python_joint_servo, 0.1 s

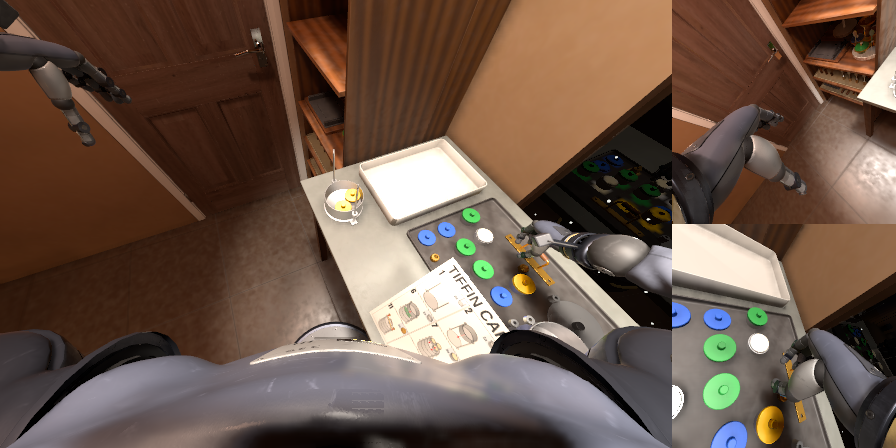R joints 63 101 -102 115 33 -27 68, 372 -510 920, 0 0 -100, 97 -26 0, 15, tips 15 25 125, 15 68 126, 6 43 74, -10 40 66, -22 39 59. L joints 62 78 -30 112 78 -91 28, 480 401 1242, 0 0 -100, -100 0 0, 96, tips 15 12 123, 21 -106 124, 4 -106 125, -13 -107 122, -28 -104 102. Torso joints 789. Base. Camera 117 0 1484, 51 0 -86, 0 -100 0
right.servo_j([1.093, 1.767, -1.779, 2.004, 0.568, -0.476, 1.186])
right.gripper.move(0.015)
right.move_thumb(0.015, 0.025, 0.125)
right.move_index(0.015, 0.068, 0.126)
right.move_middle(0.006, 0.043, 0.074)
right.move_ring(-0.010, 0.040, 0.066)
right.move_little(-0.022, 0.039, 0.059)
left.servo_j([1.090, 1.353, -0.520, 1.963, 1.365, -1.585, 0.493])
left.gripper.move(0.096)
left.move_thumb(0.015, 0.012, 0.123)
left.move_index(0.021, -0.106, 0.124)
left.move_middle(0.004, -0.106, 0.125)
left.move_ring(-0.013, -0.107, 0.122)
left.move_little(-0.028, -0.104, 0.102)
torso.move(0.789)
base.move(0.000, 0.000, 0.000)

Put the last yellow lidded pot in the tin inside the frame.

right.servo_j([1.142, 1.857, -1.930, 2.012, 0.378, -0.429, 1.379])
right.move_index(0.015, 0.067, 0.126)
right.move_little(-0.022, 0.040, 0.059)
left.servo_j([1.087, 1.355, -0.521, 1.964, 1.364, -1.583, 0.493])
torso.move(0.790)
